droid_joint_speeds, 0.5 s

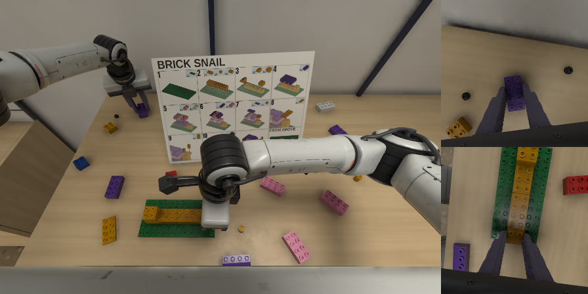R joints 62 15 -85 118 -116 93 10, 285 26 32, -1 12 -99, 100 -1 -1, 30. L joints 85 24 -110 43 -87 61 40, 683 298 22, 25 8 -97, 31 -95 0, 31. Torso joints 323. Base. Head 0 54. Camera 143 0 522, 58 0 -81, 0 -100 0

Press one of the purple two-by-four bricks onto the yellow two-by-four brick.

[0.00, 0.00, 0.00, -0.01, 0.00, -0.01, -0.01, 0.84, 0.00, 0.00, 0.00, -0.01, 0.00, 0.00, -0.01, 1.00, 0.000, 0.000, 0.000, 0.000, 0.00, 0.00]
